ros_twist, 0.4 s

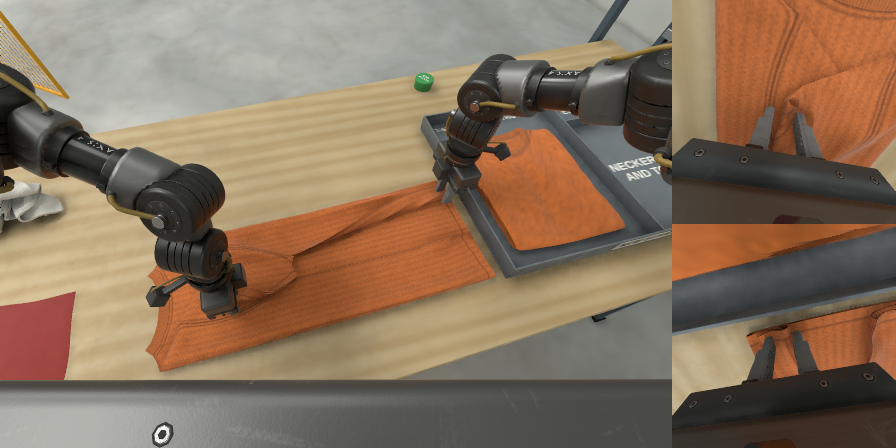R 594 -256 24, 0 0 -100, -96 -27 0, 26. L 332 199 29, 0 0 -100, 96 27 0, 28. Base. Head 0 58. Camera 119 0 647, 53 0 -85, 0 -100 0

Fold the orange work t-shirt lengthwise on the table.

right_twist: {linear: {x: -0.030, y: -0.007, z: -0.003}, angular: {x: 0.01, y: 0.00, z: 0.00}}
right_gripper: {position: 0.026}
left_twist: {linear: {x: -0.027, y: -0.015, z: 0.000}, angular: {x: -0.06, y: 0.16, z: 0.00}}
left_gripper: {position: 0.028}
cmd_vel: {linear: {x: 0.000, y: 0.000}, angular: {z: 0.000}}
head: {pan: 0.00, tilt: 0.00}
